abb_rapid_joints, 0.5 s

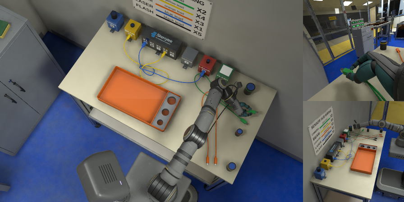R joints 8 72 21 41 99 -97 5, 610 -196 73, 42 -73 -54, -87 -50 0, 4, tips 13 27 104, 13 50 105, 5 37 56. Torso joints 532. Base. Camera -40 -60 1619, 28 20 -94, 50 -87 -3
MoveAbsJ [7.9,72.3,20.9,40.5,99.4,-96.5,5.2], vmax, fine, tool0;
g_MoveTo 3.9;
Set_thumb [12.8,26.6,103.9];
Set_index [13.3,49.6,104.9];
Set_middle [5.2,36.6,55.7];
Set_torso [531.9];
Set_base [0.0,0.0,0.0];

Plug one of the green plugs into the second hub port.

MoveAbsJ [7.9,70.7,21.1,40.8,99.5,-97.3,4.2], vmax, fine, tool0;
g_MoveTo 0.0;
Set_thumb [14.2,35.3,101.4];
Set_index [14.4,40.1,101.5];
Set_middle [5.4,37.7,52.7];
